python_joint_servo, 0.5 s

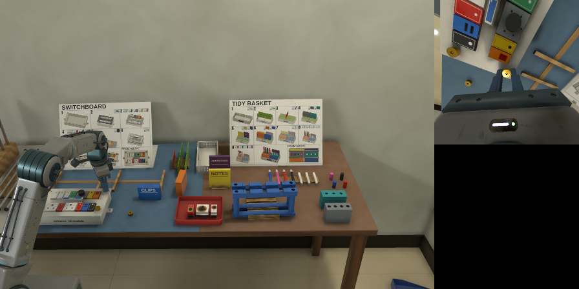R joints -66 34 19 83 -12 66 -125, 179 556 72, 1 0 -100, -51 86 -1, 18. Torso joints 319. Base. Camera 727 -670 1064, -6 84 -54, 100 6 -2
arm.servo_j([-1.148, 0.585, 0.324, 1.444, -0.202, 1.146, -2.178])
arm.gripper.move(0.018)
torso.move(0.319)
base.move(0.000, 0.000, 0.000)

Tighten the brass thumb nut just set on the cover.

arm.servo_j([-1.335, 0.569, 0.042, 1.441, -0.034, 1.135, -1.060])
arm.gripper.move(0.000)
